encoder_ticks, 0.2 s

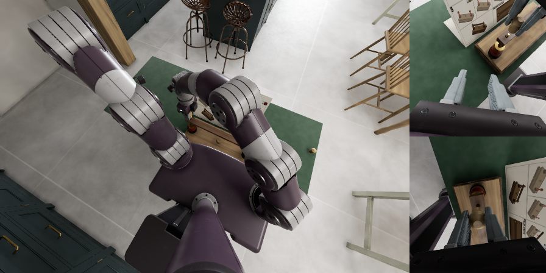R joints -64 46 6 76 0 52 155, 275 261 247, 0 0 -100, 100 0 0, 28. L joints 75 22 19 111 35 55 28, 235 429 272, 37 -44 -82, -77 -64 0, 42. Torso joints 810. Base. Camera -9 29 860, 32 16 -93, 45 -89 0
1315,2577,2116,2911,2046,2635,3809,28,2897,2296,2263,3310,2446,2677,2364,42,810,0,0,2048

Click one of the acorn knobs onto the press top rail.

1315,2580,2119,2911,2046,2629,3809,0,2897,2296,2263,3310,2446,2677,2364,42,810,0,0,2048
